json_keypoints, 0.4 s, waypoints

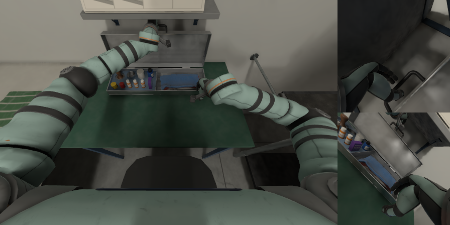R 450 -140 133, 10 0 -99, 99 0 10, 39, tips 12 13 104, 18 65 105, 3 66 105. L 782 66 256, 79 1 -61, -61 -1 -79, 25, tips 13 -20 104, 18 -58 106, 4 -58 106. Base. Head 0 54. Camera 131 -1 547, 47 0 -88, 0 -100 0
{"right": {"points": [437.5, -140.2, 252.0, 420.3, -140.1, 129.6, 479.3, -139.8, 135.6], "thumb": [12.3, 13.3, 104.3], "index": [18.0, 65.0, 105.2], "middle": [3.5, 65.5, 105.4]}, "left": {"points": [687.0, 65.6, 329.1, 767.9, 66.1, 237.7, 795.8, 66.4, 273.5], "thumb": [12.5, -20.3, 104.4], "index": [17.7, -58.3, 105.6], "middle": [3.8, -58.3, 105.5]}, "base": [0.0, 0.0, 0.000], "head": [0.001, 0.950]}

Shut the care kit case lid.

{"right": {"points": [437.5, -140.1, 252.0, 420.2, -139.9, 129.6, 479.4, -139.7, 135.7], "thumb": [12.5, 13.8, 104.4], "index": [17.9, 65.1, 105.2], "middle": [3.5, 65.0, 105.3]}, "left": {"points": [698.2, 65.3, 326.9, 779.8, 65.7, 236.1, 807.4, 65.9, 272.3], "thumb": [12.3, -19.5, 104.8], "index": [17.7, -58.1, 105.5], "middle": [3.7, -58.2, 105.6]}, "base": [0.0, 0.2, 0.000]}
